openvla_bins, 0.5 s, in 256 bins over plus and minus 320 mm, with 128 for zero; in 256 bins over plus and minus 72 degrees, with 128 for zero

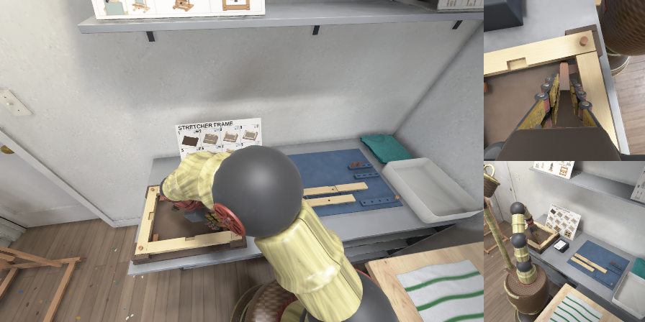R -106 256 763, 38 62 69, -2 75 -66, 19. Base. Camera 1615, 0 -66 -75

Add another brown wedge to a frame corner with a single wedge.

132 130 129 128 127 128 0 128 128 128
